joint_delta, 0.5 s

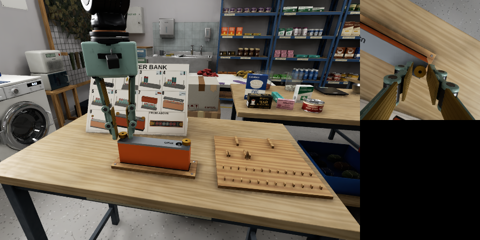R joints 36 58 70 0 51 -147, 812 -576 115, 0 0 -100, 94 35 0, 31. Torso joints 223. Base. Camera 552 -119 363, 17 -90 -40, -98 -19 1

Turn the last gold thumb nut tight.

R500500500500500496484 B500500500
